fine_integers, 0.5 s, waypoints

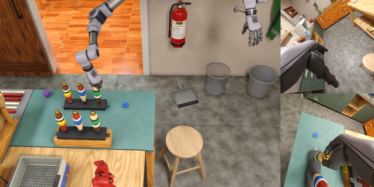R 365 -603 218, -23 -23 -95, 66 68 -33, 21, tips 15 28 124, 22 64 125, 5 65 125, -12 42 57, -27 39 52. L 418 341 433, 0 0 -100, -100 0 0, 96, tips 15 12 123, 26 -105 124, 5 -106 125, -16 -106 122, -40 -102 103. Base. Camera 1669 -508 1482, -67 10 -73, 19 98 -5
36511,-60281,21772,-11252,-27520,4546,2107,1512,2848,12406,2195,6387,12550,500,6523,12527,-1165,4171,5660,-2746,3890,5201,41768,34108,43344,22200,-22215,-1,9600,1502,1199,12308,2592,-10544,12443,500,-10620,12530,-1612,-10636,12167,-3972,-10203,10318,0,0,0

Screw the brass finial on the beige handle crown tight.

36797,-60631,21760,-23374,-16611,2822,715,1682,4853,11792,2097,5398,12230,500,5463,12119,-1146,4124,5646,-2721,3888,5184,41792,34078,43349,22206,-22219,1,9600,1500,1195,12310,2592,-10540,12445,500,-10616,12531,-1612,-10636,12167,-3972,-10202,10319,3,-24,-2
